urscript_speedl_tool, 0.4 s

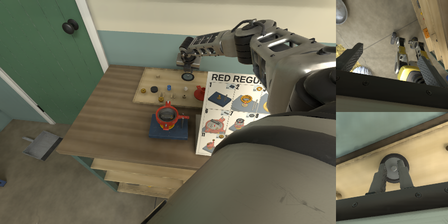R 111 488 687, 13 87 48, 96 0 -26, 23. L -375 95 -65, 0 100 0, 76 0 65, 110. Base. Head -41 51. Camera 1342, 0 77 63, 100 0 0

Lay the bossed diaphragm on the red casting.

speedl(in_tool([-0.026, 0.001, 0.048, 0.00, 0.00, 0.00]), a=5) # right
rq_move(188) # right
speedl(in_tool([0.000, 0.000, 0.000, 0.00, 0.00, 0.00]), a=5) # left
rq_move(0) # left
set_base([0.000, 0.000, 0.000])
set_head([0.00, 0.00])
